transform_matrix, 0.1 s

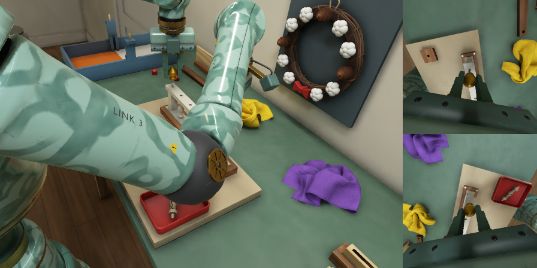R 482 -166 176, -1 0 -100, -96 -27 1, 25. L 536 88 171, 0 -1 -100, 81 -58 0, 26. Base. Camera 73 -492 561, 55 54 -63, 73 -68 5
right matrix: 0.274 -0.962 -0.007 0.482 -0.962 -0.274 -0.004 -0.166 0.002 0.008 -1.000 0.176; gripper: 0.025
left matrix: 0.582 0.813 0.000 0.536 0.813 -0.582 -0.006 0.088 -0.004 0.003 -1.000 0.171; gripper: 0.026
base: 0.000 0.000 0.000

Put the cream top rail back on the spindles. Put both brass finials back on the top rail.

right matrix: 0.274 -0.962 -0.001 0.483 -0.962 -0.274 -0.005 -0.166 0.005 0.002 -1.000 0.159; gripper: 0.014
left matrix: 0.582 0.813 0.001 0.537 0.813 -0.582 -0.006 0.090 -0.004 0.004 -1.000 0.155; gripper: 0.015
